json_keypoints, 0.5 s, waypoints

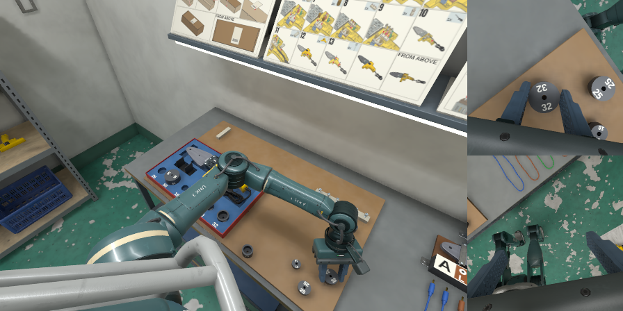R 382 -292 1159, 0 0 -100, 0 -100 0, 110. L 475 46 845, -16 -30 -94, -89 47 0, 41. Base. Camera 152 -43 1561, 30 64 -71, 89 -46 -4
{"right": {"points": [381.5, -292.1, 1278.6, 381.5, -227.1, 1158.6, 381.5, -357.1, 1158.6]}, "left": {"points": [493.8, 82.5, 957.4, 447.4, 60.2, 844.7, 501.6, 31.7, 844.7]}, "base": [0.0, 0.0, 0.000]}

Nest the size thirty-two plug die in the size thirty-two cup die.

{"left": {"points": [492.9, 84.1, 1002.0, 451.7, 59.2, 889.3, 495.6, 36.1, 889.3]}}
